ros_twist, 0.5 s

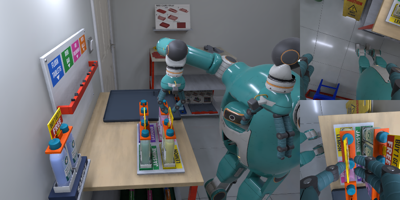R 428 -40 264, 5 -2 -100, 96 -26 5, 14, tips 0 -16 145, 12 15 146, -12 15 146. L 270 255 316, 0 0 -100, 0 -100 0, 126, tips 0 75 145, 12 -74 147, -12 -74 147. Base. Camera 714 594 676, -27 -84 -47, -95 30 0

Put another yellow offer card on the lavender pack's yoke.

right_twist: {linear: {x: -0.066, y: -0.182, z: 0.029}, angular: {x: 0.00, y: 0.00, z: 0.00}}
right_gripper: {position: 0.015}
right_thumb: {thumb_x: 0.000, thumb_y: 0.000, thumb_z: 0.000}
right_index: {index_x: 0.000, index_y: 0.000, index_z: 0.000}
right_middle: {middle_x: 0.000, middle_y: 0.000, middle_z: 0.000}
left_twist: {linear: {x: 0.000, y: 0.000, z: 0.000}, angular: {x: 0.00, y: 0.00, z: 0.00}}
left_gripper: {position: 0.126}
left_thumb: {thumb_x: 0.000, thumb_y: 0.000, thumb_z: 0.000}
left_index: {index_x: 0.000, index_y: 0.000, index_z: 0.000}
left_middle: {middle_x: 0.000, middle_y: 0.000, middle_z: 0.000}
cmd_vel: {linear: {x: 0.000, y: 0.000}, angular: {z: 0.000}}
